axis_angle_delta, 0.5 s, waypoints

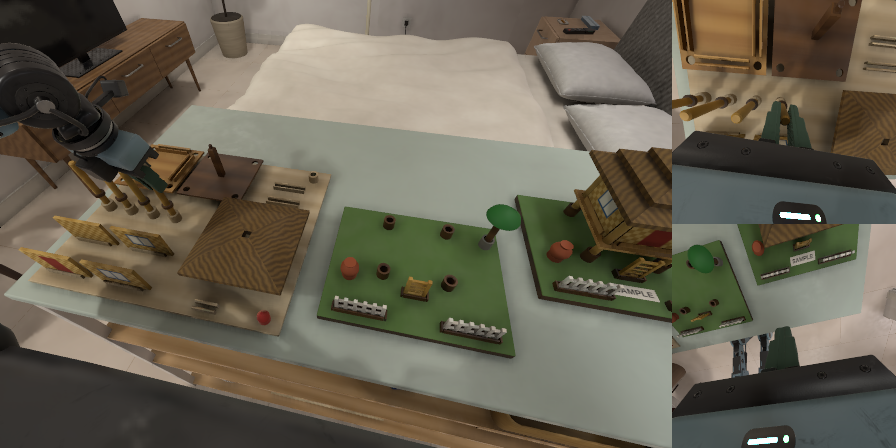R 421 -351 279, 0 -1 -100, -1 -100 1, 0. L 506 409 106, 28 -4 -96, -15 -99 0, 11. Base. Head 12 51. Camera 195 15 467, 61 13 -78, 20 -98 0

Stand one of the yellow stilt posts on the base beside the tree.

right position: 0.0 0.1 -0.1; rotation: 0.51 -0.31 0.81 0.7; gripper: 0.0
left position: 0.1 -0.5 4.0; rotation: 0.98 0.20 0.08 0.4; gripper: 0.0
base: 0.0 0.0 0.0
